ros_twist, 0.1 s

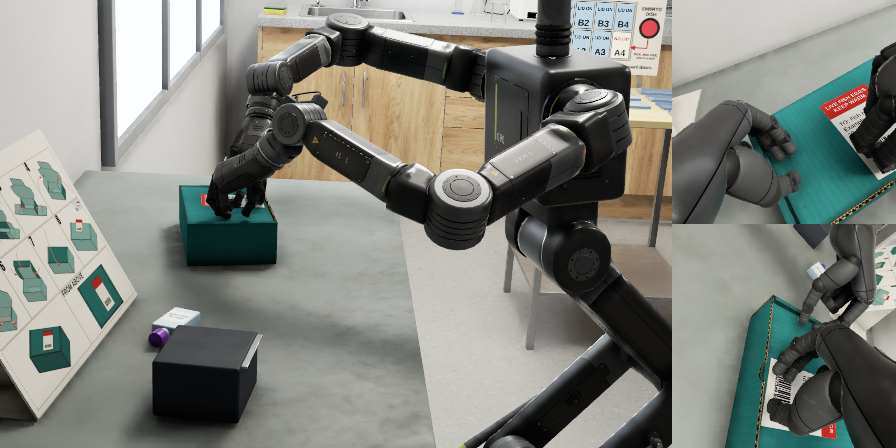R 547 -74 939, 7 0 -100, 35 94 2, 24, tips 13 27 124, 24 67 125, 7 66 125, -10 40 66, -21 40 60. L 604 34 944, -8 -36 -93, -98 22 0, 16, tips 15 -31 124, 23 -62 125, 6 -63 125, -10 -40 66, -22 -39 60. Base. Camera 893 1793 1490, -25 -92 -30, -97 24 4

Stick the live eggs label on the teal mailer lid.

right_twist: {linear: {x: 0.000, y: 0.000, z: 0.000}, angular: {x: 0.00, y: 0.00, z: 0.00}}
right_gripper: {position: 0.010}
right_thumb: {thumb_x: 0.005, thumb_y: 0.046, thumb_z: -0.011}
right_index: {index_x: -0.001, index_y: -0.022, index_z: -0.001}
right_middle: {middle_x: -0.005, middle_y: -0.020, middle_z: -0.008}
right_ring: {ring_x: 0.000, ring_y: 0.000, ring_z: -0.010}
right_little: {little_x: 0.000, little_y: 0.000, little_z: -0.010}
left_twist: {linear: {x: 0.000, y: 0.000, z: 0.000}, angular: {x: 0.00, y: 0.00, z: 0.00}}
left_gripper: {position: 0.016}
left_thumb: {thumb_x: 0.000, thumb_y: 0.000, thumb_z: 0.000}
left_index: {index_x: 0.000, index_y: 0.000, index_z: 0.000}
left_middle: {middle_x: 0.000, middle_y: 0.000, middle_z: 0.000}
left_ring: {ring_x: 0.000, ring_y: 0.000, ring_z: 0.000}
left_little: {little_x: 0.000, little_y: 0.000, little_z: 0.000}
cmd_vel: {linear: {x: 0.000, y: 0.000}, angular: {z: 0.00}}
